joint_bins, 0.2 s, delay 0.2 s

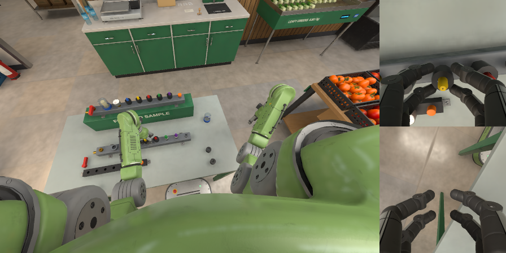R joints 41 1 37 77 114 155 -42, 403 -477 971, 0 0 -100, -42 91 0, 22, tips 18 -19 146, 18 19 147, -18 19 146, -18 -19 146. L joints 2 -24 57 68 136 125 -144, 441 210 898, 0 0 -100, -15 -99 0, 23, tips 20 19 145, 18 -21 146, -18 -17 145, -18 19 145. Torso joints 818. Base. Head -10 62. Camera 95 -13 1646, 46 -8 -88, -18 -98 0

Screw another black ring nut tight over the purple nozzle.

128 128 128 128 128 128 128 45 128 128 128 128 128 128 128 128 128 128 128 128 128 125 134 129 123 135 123 55 128 128 128 128 128 128 128 132 128 128 128 128 128 128 128 128 128 128
